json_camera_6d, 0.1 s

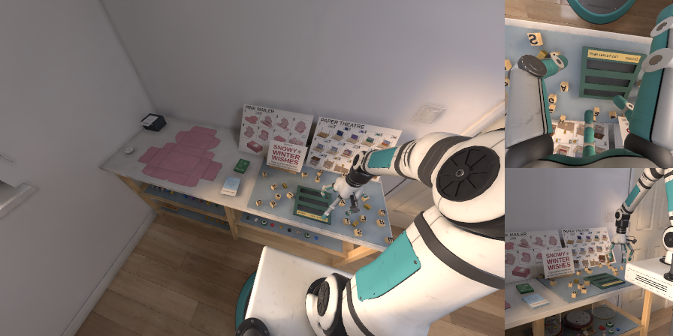R 373 143 738, 0 62 78, -43 -71 56, 97, tips 0 -62 147, 113 -37 129, 31 44 147, -31 44 147, -113 -37 129. Base. Camera 828, 0 -62 -78
{"arm": {"position": [0.373, 0.143, 0.738], "rotation": [-0.903, 0.335, -0.270, -0.430, -0.705, 0.563], "gripper": 0.097, "thumb": [0.000, -0.062, 0.147], "index": [0.113, -0.037, 0.129], "middle": [0.031, 0.044, 0.147], "ring": [-0.031, 0.044, 0.147], "little": [-0.113, -0.037, 0.129]}, "base": [0.000, 0.000, 0.000]}

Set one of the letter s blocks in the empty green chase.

{"arm": {"position": [0.398, 0.169, 0.739], "rotation": [-0.961, 0.214, -0.173, -0.276, -0.750, 0.601], "gripper": 0.078, "thumb": [0.000, -0.053, 0.147], "index": [0.113, -0.037, 0.129], "middle": [0.024, 0.034, 0.147], "ring": [-0.024, 0.034, 0.147], "little": [-0.113, -0.037, 0.129]}, "base": [0.000, 0.000, 0.000]}
